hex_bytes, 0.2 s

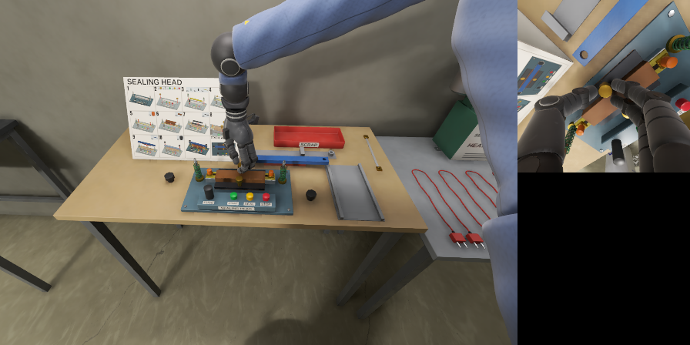R -66 510 582, -1 100 0, 65 0 -76, 22, tips 0 -22 176, 15 22 178, -15 23 178. Base. Head -4 43. Camera 573, 0 69 72, 100 0 0

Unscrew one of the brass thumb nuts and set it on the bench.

81E8008008077FDCADD748007F1800800800800800800800800800800800800
